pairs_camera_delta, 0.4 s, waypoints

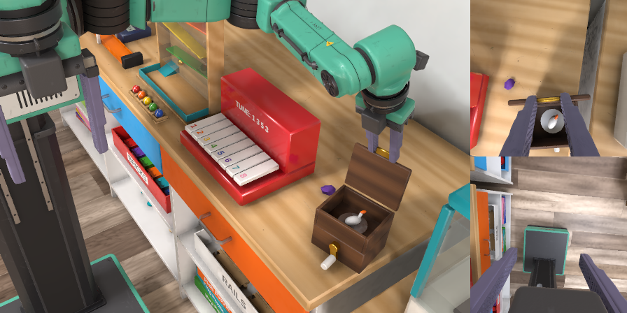R -189 -2 555, -1 77 64, -83 35 -43, 80. L 257 -11 895, 22 56 80, 73 44 -51, 30. Camera 766, 1 -77 -64

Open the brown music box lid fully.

R: position x=+0 y=+0 z=+0 rotation rx=+0.0 ry=+0.0 rz=-0.1 | L: position x=+7 y=-4 z=+7 rotation rx=-1.2 ry=-0.5 rz=+0.7 grip=-4
